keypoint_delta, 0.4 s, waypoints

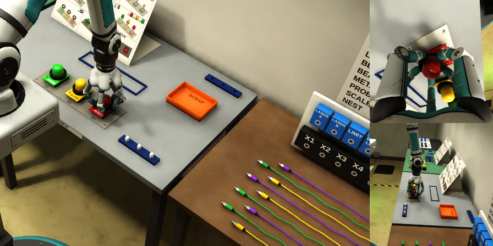R -113 1170 1186, 0 100 0, -89 0 45, 53, tips 0 -35 147, 32 -10 146, 21 28 146, -20 28 146, -33 -11 147. Base. Camera 1214, 10 72 69, 99 -13 0

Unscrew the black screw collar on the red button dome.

R500499501489500554511500444t500505498i494500498m496496498r504495499l507503498
